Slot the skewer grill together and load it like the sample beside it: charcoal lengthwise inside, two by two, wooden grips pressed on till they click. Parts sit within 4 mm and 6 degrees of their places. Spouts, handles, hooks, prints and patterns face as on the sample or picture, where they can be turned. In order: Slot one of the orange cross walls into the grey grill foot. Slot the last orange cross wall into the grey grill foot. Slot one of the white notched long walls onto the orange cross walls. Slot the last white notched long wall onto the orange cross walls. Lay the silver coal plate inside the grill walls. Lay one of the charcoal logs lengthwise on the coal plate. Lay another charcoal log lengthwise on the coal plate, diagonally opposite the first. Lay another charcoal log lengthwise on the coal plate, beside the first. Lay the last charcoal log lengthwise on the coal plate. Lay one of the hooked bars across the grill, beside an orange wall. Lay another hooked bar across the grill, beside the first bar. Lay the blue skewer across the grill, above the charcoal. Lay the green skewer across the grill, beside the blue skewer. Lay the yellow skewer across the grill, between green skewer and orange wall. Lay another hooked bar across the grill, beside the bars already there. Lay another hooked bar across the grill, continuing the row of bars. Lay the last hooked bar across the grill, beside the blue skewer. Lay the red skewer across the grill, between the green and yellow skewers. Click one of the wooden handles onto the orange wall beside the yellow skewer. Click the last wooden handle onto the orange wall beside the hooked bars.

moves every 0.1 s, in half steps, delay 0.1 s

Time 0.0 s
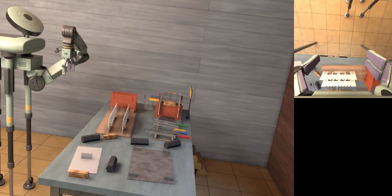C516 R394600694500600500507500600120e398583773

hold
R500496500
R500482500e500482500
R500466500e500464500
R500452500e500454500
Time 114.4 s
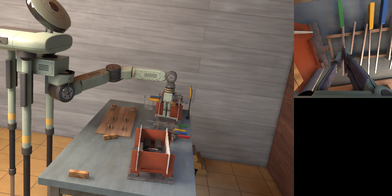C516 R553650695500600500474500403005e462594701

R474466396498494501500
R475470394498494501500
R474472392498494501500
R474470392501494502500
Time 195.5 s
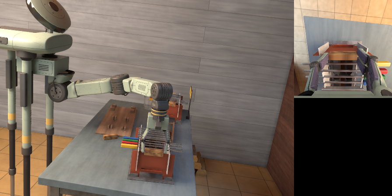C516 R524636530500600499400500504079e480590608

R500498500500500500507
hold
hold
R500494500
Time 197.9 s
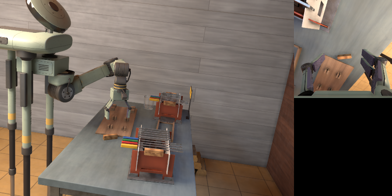C516 R479634612501600500408501461100e462584698

R463572569501486502500
R472578548501488502500
R486574525501492502500
R494562511
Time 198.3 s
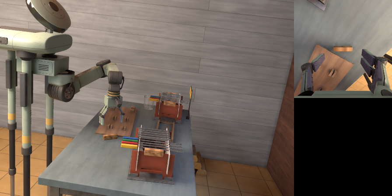C516 R471649625500600499412500452100e448591712

R497542503
R498524501
hold
hold
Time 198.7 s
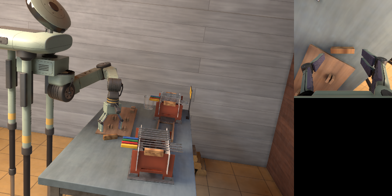C516 R471657626500600500413500452100e448595713

hold
hold
R502516499500500500497
R504532500
R502534499
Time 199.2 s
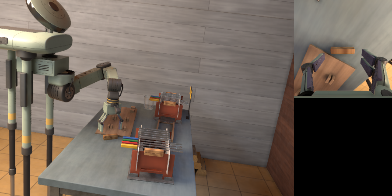C516 R471658626500600500413500452099e448595713

R500528500500500500474
R500518500
R500510500
hold
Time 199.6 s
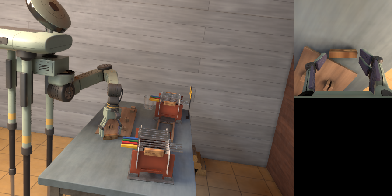C516 R471664626500600500413500451087e449598713

hold
R502480499500502500500
R506454498500506500500
R514426492500512500500
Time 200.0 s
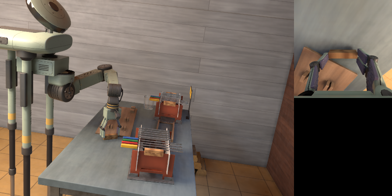C516 R472663626500600500412500452079e449597713

R526406485500518500500
R542402477500522500500
R558410468500522500500
R574424460500522500500
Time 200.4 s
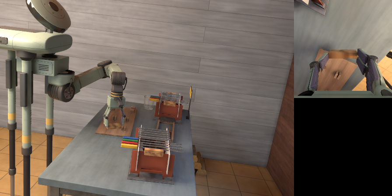C516 R477645623500600500407500463079e451590710

R586436455500524500500
R592450451500524500500
R598460448501524497500
R601468445501522497500
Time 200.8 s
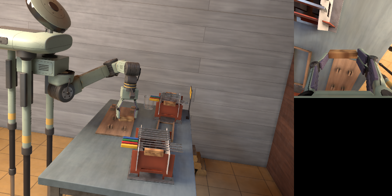C516 R494631614499600499402499479079e463586697

R601470445499522498500
R600476448499522498500
R596484449499522496500
R580506458500516496500
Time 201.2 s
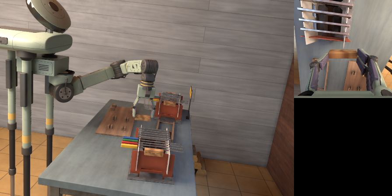C516 R514624603498600500400498495079e474584680

R555526472501510497500
R529532486
R509530496
R502518499499500498500
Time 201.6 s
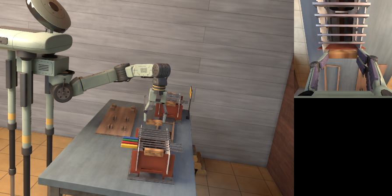C516 R527627596499600500400499504079e480586670

hold
hold
hold
R501512502
R503524501
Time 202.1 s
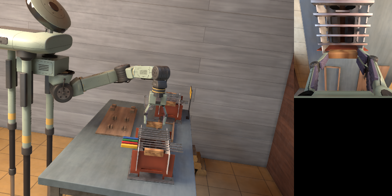C516 R527630596500600500400500504079e480588671

R503528501499498503500
R502524499
R500520500
R500518500
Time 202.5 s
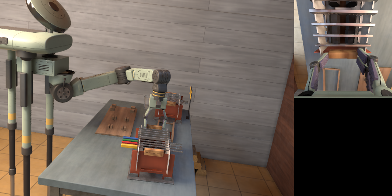C516 R527635596499600499400499503079e480590671

R500512500
hold
hold
R500514500
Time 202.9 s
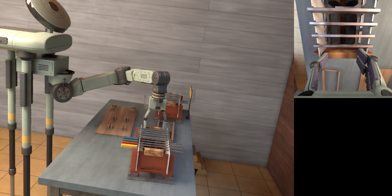C516 R527636596499600499400499503079e481591672

R500518500
R500520500
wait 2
R500512500
R500506500
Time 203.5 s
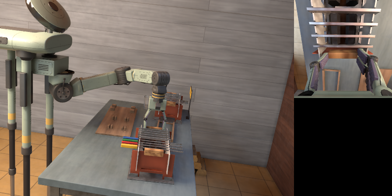C516 R527636596499600499400499503079e481591672

R500502500
R500498500
hold
hold
R500498500500502500510
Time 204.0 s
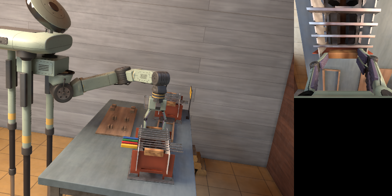C516 R527636596499600499400499503079e480591672

R500498500500502500507
hold
hold
R500490500
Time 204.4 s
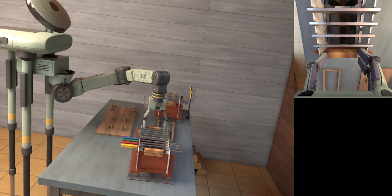C516 R527636596500600499400500504086e480591672

R500472500
R499452509500500500534
R497436525
R496436551
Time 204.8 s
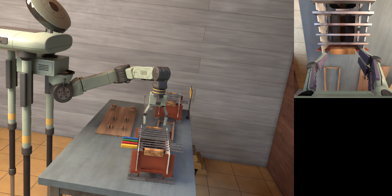C516 R527629597499600499400499504090e480588671

R495454573
R493472591
R492486594
R493492591
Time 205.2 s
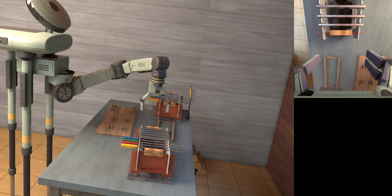C516 R526620613500600499400500504120e474584680

R493496585
R495498569
R496498549502498499500
R497500525
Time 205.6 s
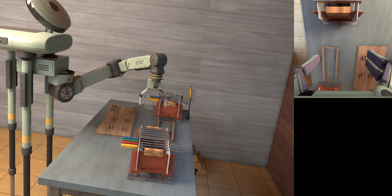C516 R525619630500600499400500504120e467585692

R499500509
hold
hold
hold
